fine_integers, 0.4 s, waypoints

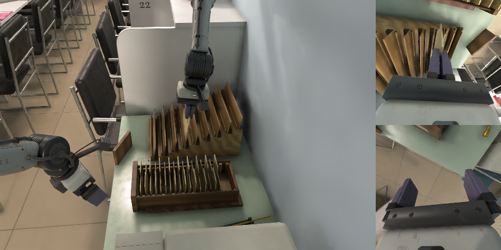R 275 11 197, 2 39 -92, 100 -5 0, 94. L 244 398 222, -9 -11 -99, -62 -77 14, 3. Base. Camera 800 -163 780, -56 56 -61, 70 71 1
27523,1095,19728,-20595,-19502,-4121,9400,24402,39779,22233,28385,-10035,-751,260,0,0,0

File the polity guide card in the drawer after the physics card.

27478,1073,19713,-20595,-19503,-4117,9400,34314,38461,23233,29051,-10257,-423,0,15,-5,2
